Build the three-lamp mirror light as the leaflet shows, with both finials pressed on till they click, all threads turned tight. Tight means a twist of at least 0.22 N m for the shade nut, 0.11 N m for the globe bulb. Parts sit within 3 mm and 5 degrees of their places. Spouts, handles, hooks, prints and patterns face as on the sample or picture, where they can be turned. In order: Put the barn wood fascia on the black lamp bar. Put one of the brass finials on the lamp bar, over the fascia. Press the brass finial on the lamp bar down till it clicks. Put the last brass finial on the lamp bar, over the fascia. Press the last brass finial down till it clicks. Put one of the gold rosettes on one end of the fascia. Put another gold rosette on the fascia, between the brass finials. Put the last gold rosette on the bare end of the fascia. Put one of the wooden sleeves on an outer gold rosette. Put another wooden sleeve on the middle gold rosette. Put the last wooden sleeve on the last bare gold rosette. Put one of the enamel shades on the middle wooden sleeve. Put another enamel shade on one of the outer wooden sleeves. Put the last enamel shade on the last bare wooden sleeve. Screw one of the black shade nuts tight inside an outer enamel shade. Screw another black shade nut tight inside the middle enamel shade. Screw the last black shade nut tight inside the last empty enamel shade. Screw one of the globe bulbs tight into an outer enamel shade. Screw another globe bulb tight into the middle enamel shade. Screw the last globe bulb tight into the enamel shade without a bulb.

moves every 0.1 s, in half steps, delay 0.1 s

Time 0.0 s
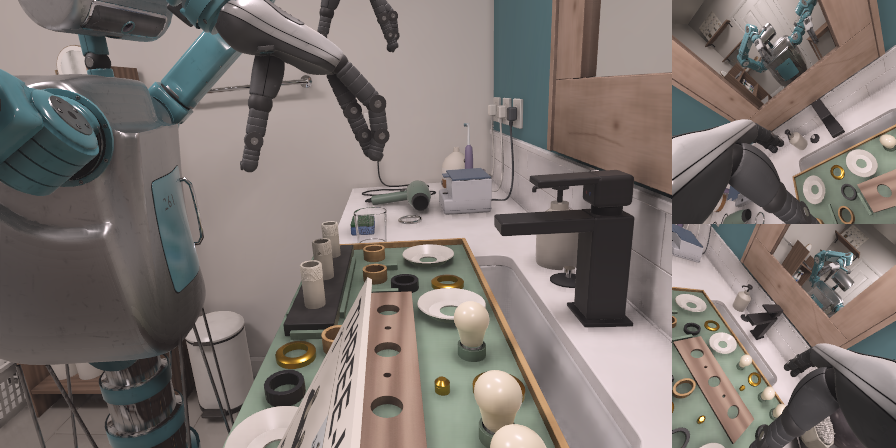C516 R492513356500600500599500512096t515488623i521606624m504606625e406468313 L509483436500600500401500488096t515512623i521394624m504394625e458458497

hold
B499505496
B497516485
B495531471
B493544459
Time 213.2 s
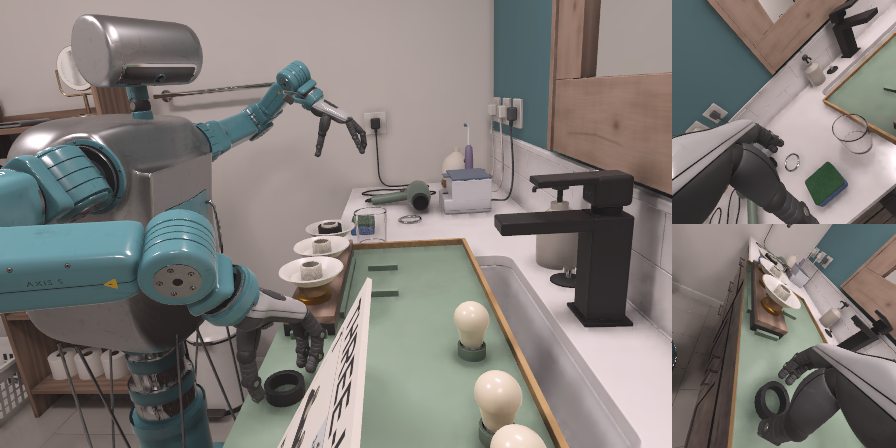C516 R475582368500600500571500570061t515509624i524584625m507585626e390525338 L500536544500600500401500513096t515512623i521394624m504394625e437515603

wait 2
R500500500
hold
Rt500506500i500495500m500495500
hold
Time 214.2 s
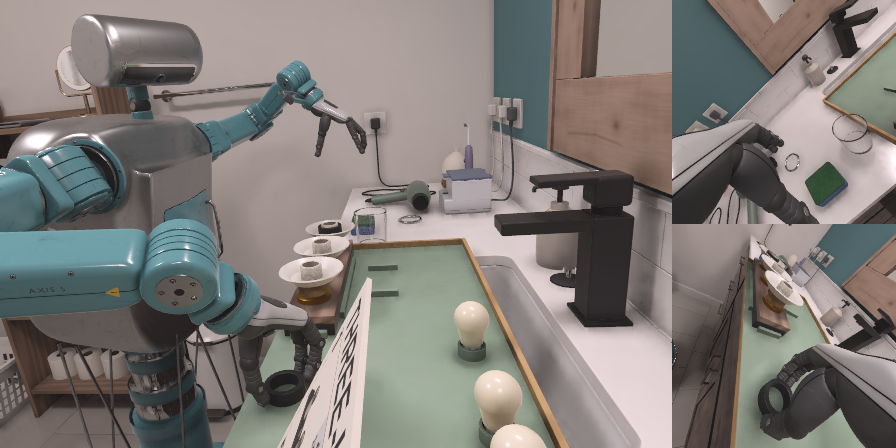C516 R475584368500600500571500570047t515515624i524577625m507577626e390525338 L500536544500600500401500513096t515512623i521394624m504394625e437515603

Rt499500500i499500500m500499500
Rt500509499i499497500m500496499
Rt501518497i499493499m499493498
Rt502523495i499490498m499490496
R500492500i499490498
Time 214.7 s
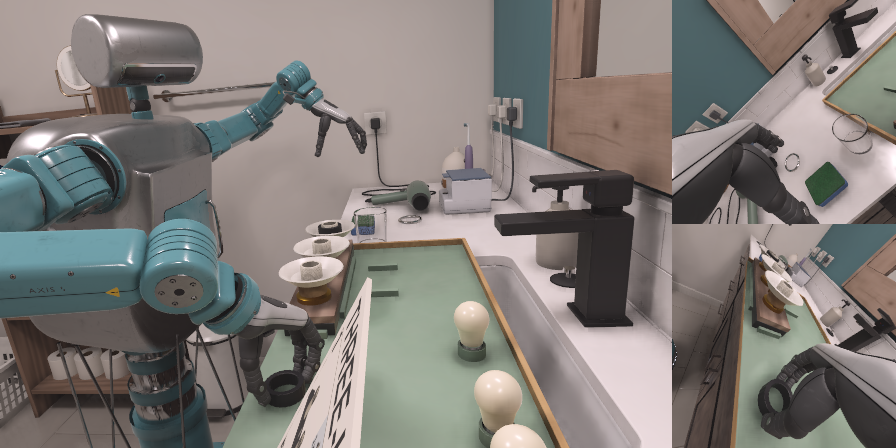C516 R475584368500600500571500570044t515517624i523576625m506575626e390525338 L500536544500600500401500513096t515512623i521394624m504394625e437515603

R500480500t502522496i499488498m500488497
R500458500t501522495
R500432500
R501410502
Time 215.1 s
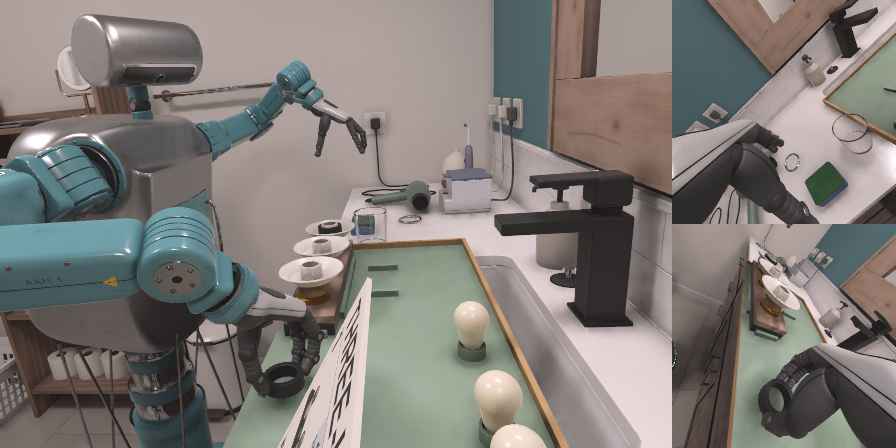C516 R475579368500600500571500570042t515518624i524575625m506575625e390525338 L500536544500600500401500513096t515512623i521394624m504394625e437515603

R501402502
R503408517
R507426545
R511450575500500500500
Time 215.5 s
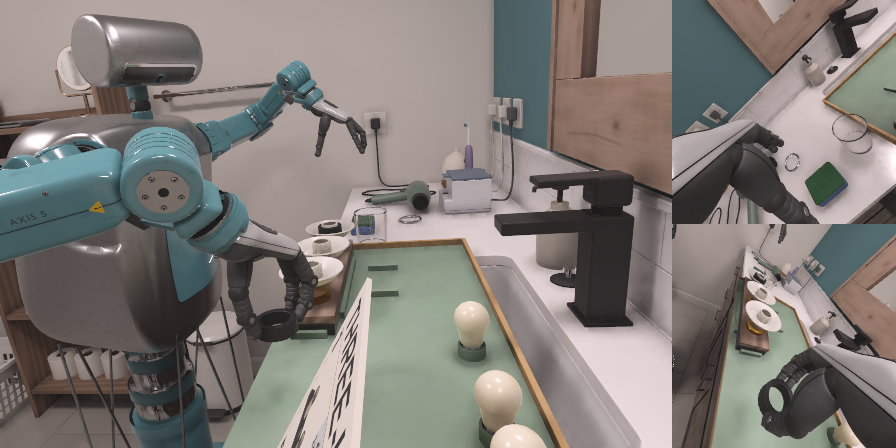C516 R475560370500600500571500570042t515518624i524575625m506575625e391523337 L500536544500600500401500513096t515512623i521394624m504394625e437515603

R515474597
R517490607
R516496610
R516500610e568454515
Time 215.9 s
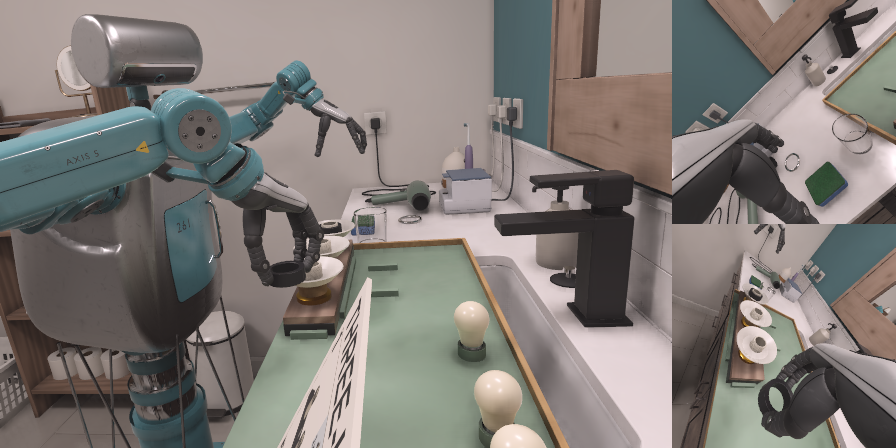C516 R478553389500600500571500570042t515518624i524575625m506575625e400517338 L500536544500600500401500513096t515512623i521394624m504394625e437515603

R516500610e574448520
R516500610e582450530
R516500610e584448537
R518500609
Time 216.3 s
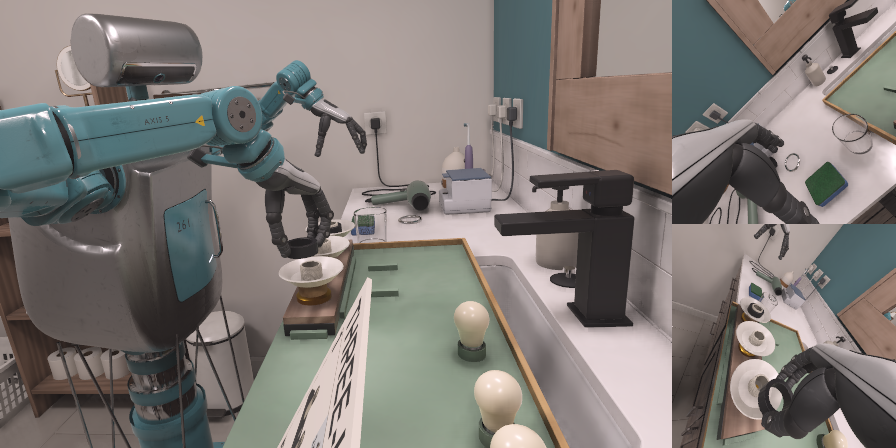C516 R481553412500600499571501570042t515518624i524575625m506575625e416506342 L500536544500600500401500513096t515512623i521394624m504394625e437515603

R516500610502502499500
R516506605
R516512598
R511520575e561482557
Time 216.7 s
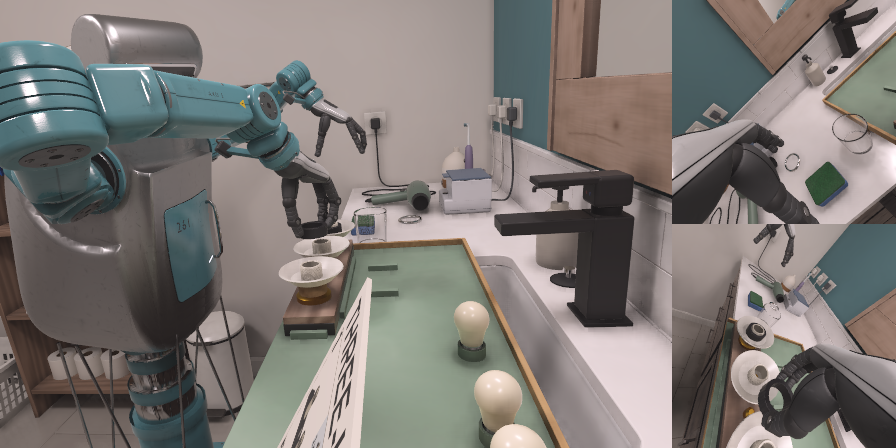C516 R485553435500600499572500570042t515518624i524575625m506575625e435497354 L500536544500600500401500513096t515512623i521394624m504394625e437515603

R506524543e535492535
R502518518
R502510503
hold
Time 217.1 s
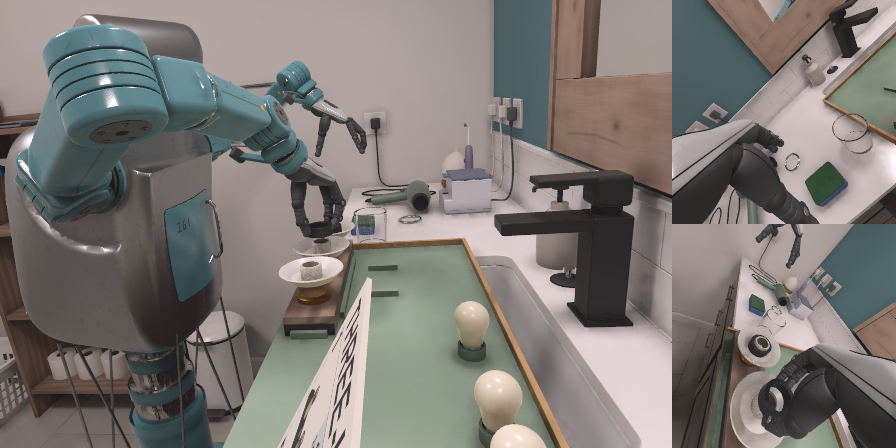C516 R487557447500600500572500570042t515518624i524575625m506575625e444494362 L500536544500600500401500513096t515512623i521394624m504394625e437515603

hold
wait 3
R500498500
hold
hold
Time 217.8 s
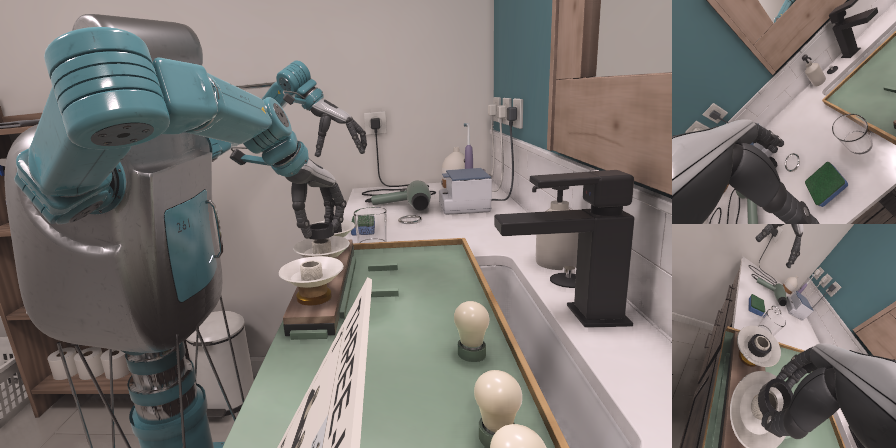C516 R487558446500600500572500570042t515518624i524575625m506575625e445495362 L500536544500600500401500513096t515512623i521394624m504394625e437515603

hold
R500506500
R498512501
R498516501
R500516500
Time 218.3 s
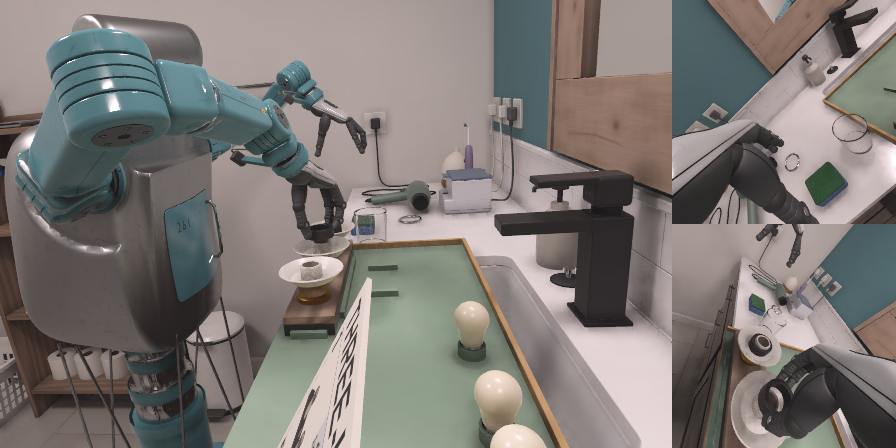C516 R487559447500600500572500570042t515518624i524575625m506575625e445495362 L500536544500600500401500513096t515512623i521394624m504394625e437515603

R499518498t500522495
R499520498
R500520500
R500516500
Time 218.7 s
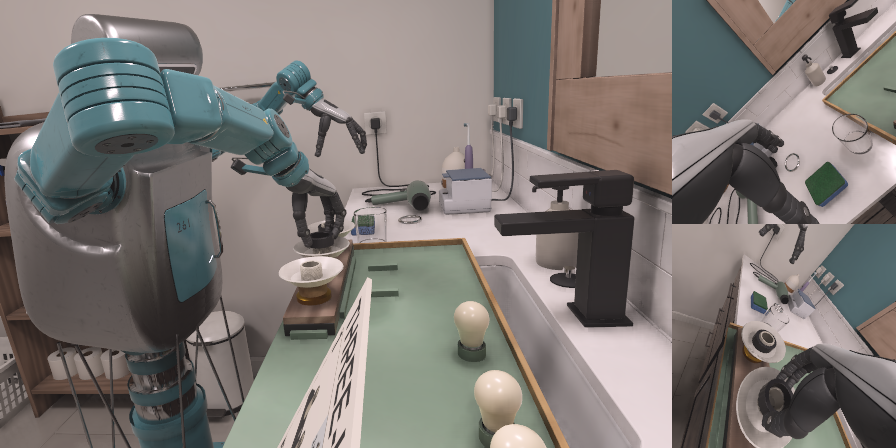C516 R486563446500600500572500570042t515518624i524575625m506575625e446497362 L500536544500600500401500513096t515512623i521394624m504394625e437515603

R500508500
hold
hold
R500502500498528501500
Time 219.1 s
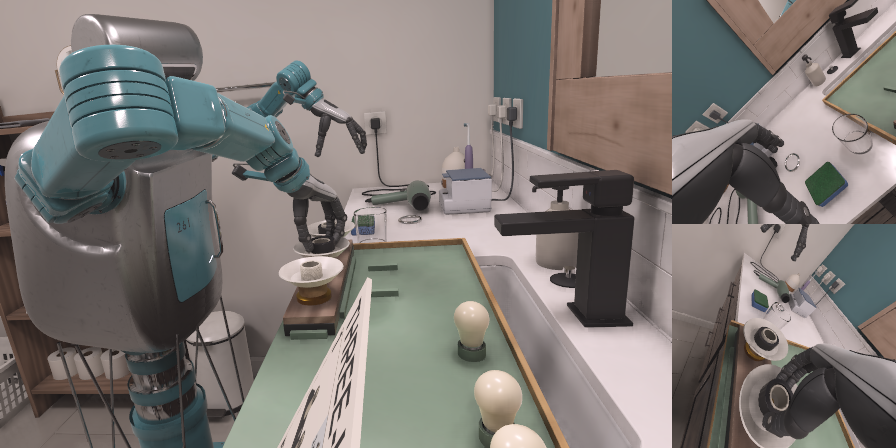C516 R487565447500600500572500570042t514518624i524575625m506575625e446498362 L500536544500600500401500513096t515512623i521394624m504394625e437515603

R500502500498558501500
R499502498500584500500e531482547
R499502498500602500500
R500502500500610500500e553474597
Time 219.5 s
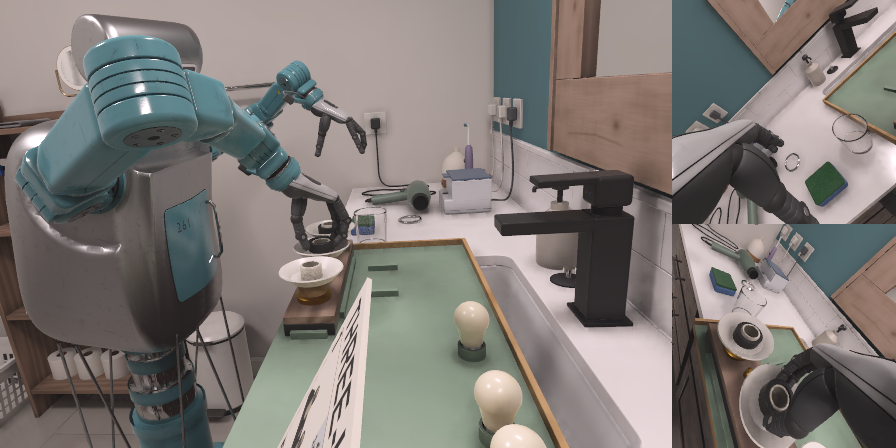C516 R487565447500600500595500530042t514518624i524575625m506575625e450496367 L500536544500600500401500513096t515512623i521394624m504394625e437515603

R500502500500610500500
R499502498497610499500e544484609
R499502498498612501500
R499502498500612500500t502522496e528502591
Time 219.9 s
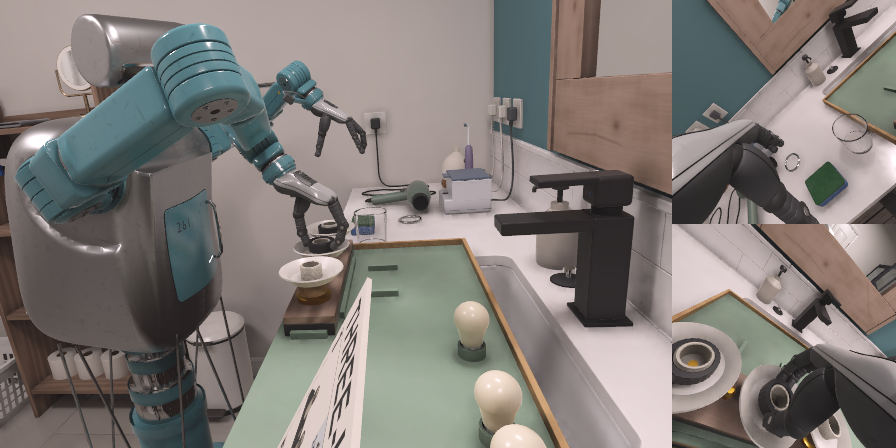C516 R487565447500600500588500452042t514518624i524575625m506575625e460492387 L500536544500600500401500513096t515512623i521394624m504394625e437515603

R499502498500610500500e520504582
R497502499498608501500e507488580
R497502499498608501500e497478572
R497502499500604500500e488468568
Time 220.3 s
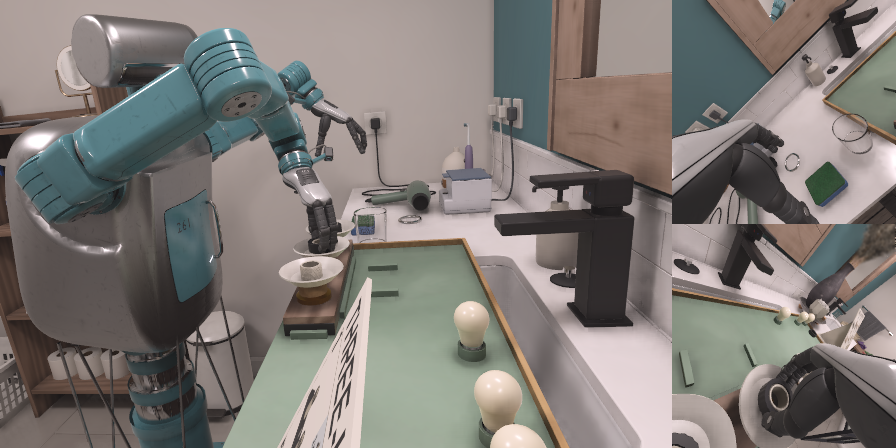C516 R487565446500600499526499403042t515518624i524575625m506575625e464491405 L500536544500600500401500513096t515512623i521394624m504394625e437515603

R497504499500598500500e468444585
R497502499500588500500e455438598
R498502501500576500500e459458589
R500502500502548499500e476482557
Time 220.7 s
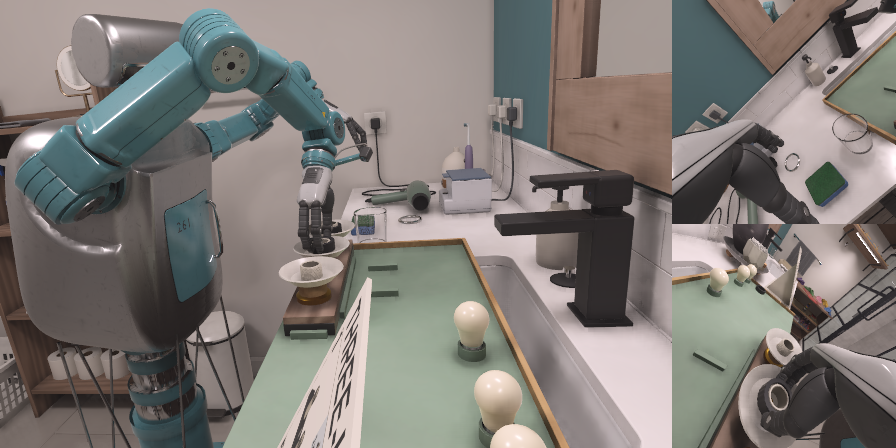C516 R487565446499600499458499409042t516517624i524575625m506574625e459481422 L500536544500600500401500513096t515512623i521394624m504394625e437515603

R500502500502520499500
hold
R500502500
R500500500500500500500
hold
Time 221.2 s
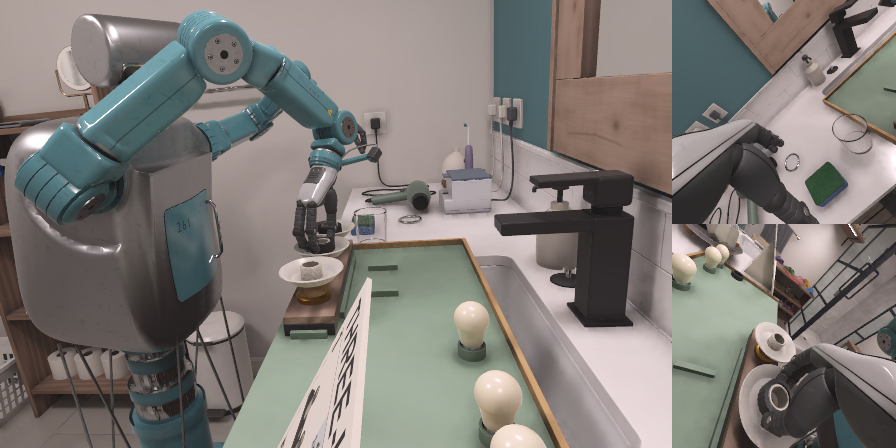C516 R487565446500600499444499417042t516517624i524575625m506574625e456479429 L500536544500600500401500513096t515512623i521394624m504394625e437514603

hold
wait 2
R500500500500500500500
hold
hold
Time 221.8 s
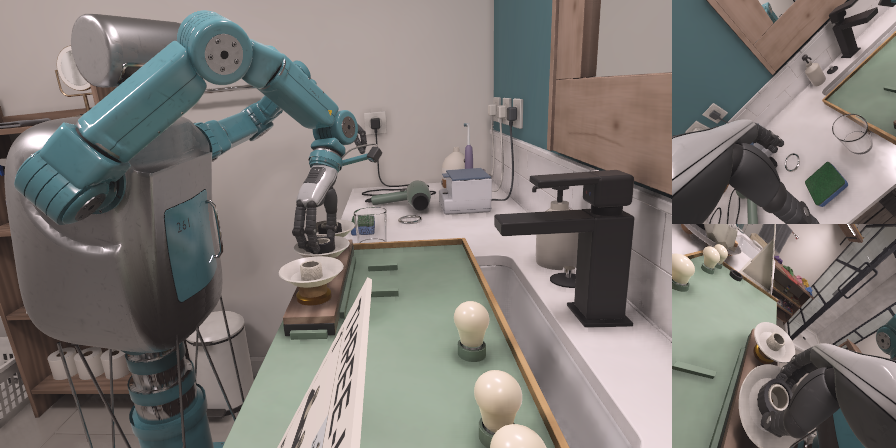C516 R487565446500600499444499417042t516517624i524575625m506574625e456479430 L500536544500600500401500513096t515512623i521394624m504394625e437515603

hold
R500500500502492499500t500514498i499493499m500494499
R500502500503486501500t500502500i500499500m500499500e501498490
R500502500501478502500t500499500i500501500m500501500e506502482
R500502500500468500500t500499500i500501500m500501500e506502480
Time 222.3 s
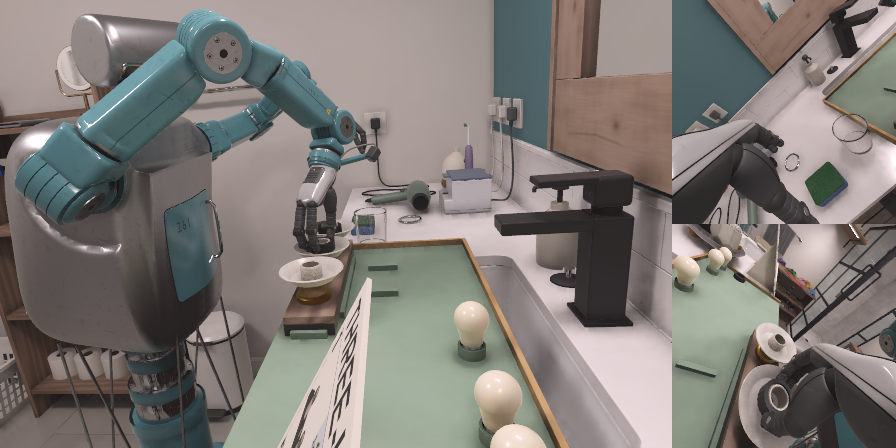C516 R487565446500600500447500415044t516516625i524575626m506575626e455479429 L500536544500600500401500513096t515512623i521394624m504394625e437514603

R500502500500448500500t499499500i500502500m500502500e509502469
R500502500500430500500t499498500i500502500m500503500e513506452
R502500499500412500500t499494500i500506500m500507500e518516435
R502500499500400500500t499496500e517518424
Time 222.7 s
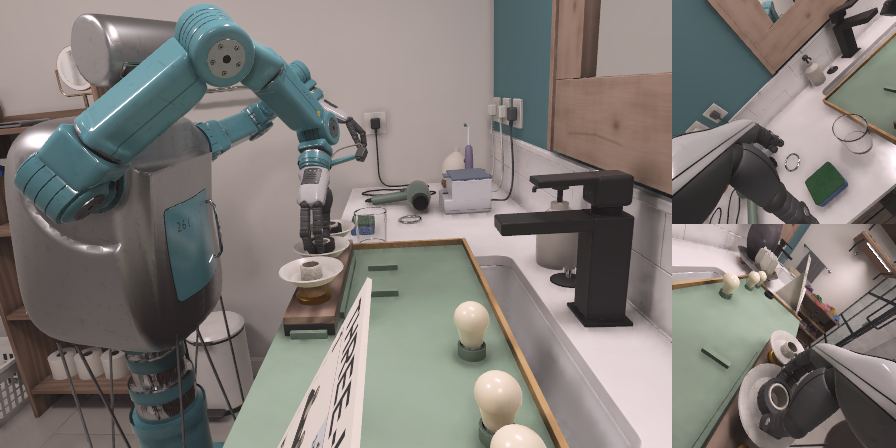C516 R486565446500600499481499402048t516514625i524578626m506577626e458479422 L500536544500600500401500513096t515512623i521394624m504394625e436514603

R503498501502394499500m500503500
R501498502502394499500t500500499
R498500501500394500500t500501500e492500423
R500500500500394500500
